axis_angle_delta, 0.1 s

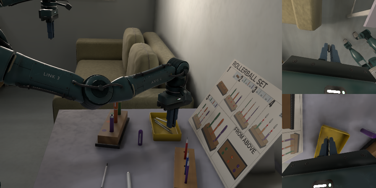R 548 -517 53, -1 1 -100, -94 34 1, 6. L 590 174 257, 0 1 -100, -82 -57 0, 11. Base. Camera -269 -939 548, 76 52 -39, 58 -81 5

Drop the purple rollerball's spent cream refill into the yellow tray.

right position: 0.3 0.0 -2.0; rotation: -0.42 -0.64 0.64 0.1; gripper: 0.7
left position: 0.0 0.0 0.0; gripper: 0.0
base: 0.0 0.0 0.0
